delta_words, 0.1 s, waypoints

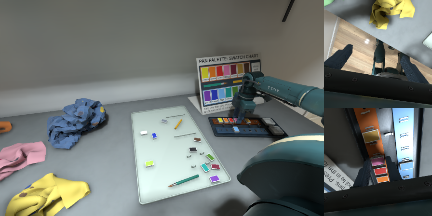R 374 448 528, 0 100 -1, -3 -1 -100, 35. L -309 196 28, 0 100 0, 87 0 50, 110. Base. Head -30 36. Camera 479, 0 59 81, 100 0 0

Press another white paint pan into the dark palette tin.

R left 12 up 17 near 14 ccw 6 L right 0 B499500499
